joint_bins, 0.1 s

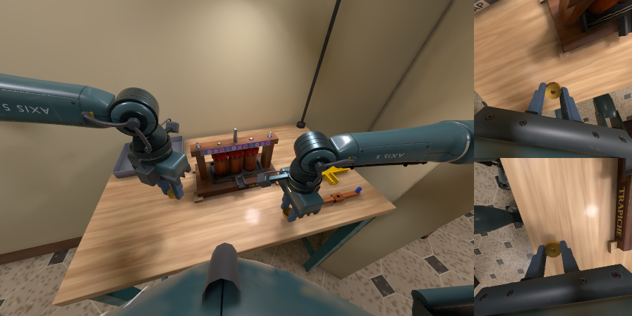R joints 98 49 -105 132 -92 80 -19, 327 -160 43, 0 1 -100, 98 19 0, 27. L joints 122 40 -116 123 -72 73 51, 359 137 116, 0 0 -100, -41 -91 0, 27. Torso joints 263. Base. Head -4 42. Camera 113 -6 438, 74 -5 -67, -7 -100 0

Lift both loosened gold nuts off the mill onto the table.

128 128 128 128 128 128 129 44 125 131 124 135 121 124 95 44 128 128 128 128 128 128
